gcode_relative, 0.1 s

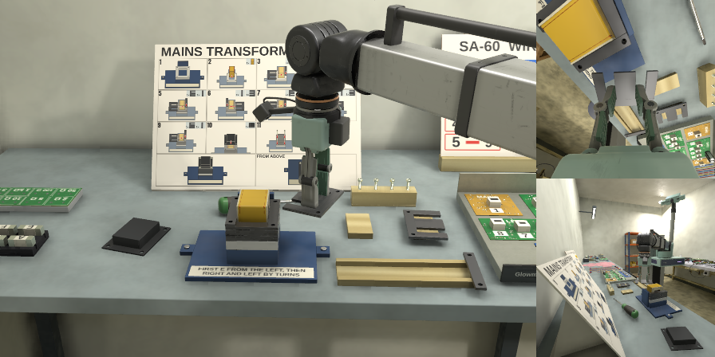R 545 -541 107, 0 0 -100, -42 -91 0, 31. Base. Camera 566 285 505, 6 -91 -41, -100 -6 -2

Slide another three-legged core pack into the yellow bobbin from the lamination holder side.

G91 G1 X5.4 Y1.5 Z-3.8 A0.0 B0.0 C5.3 S0.2
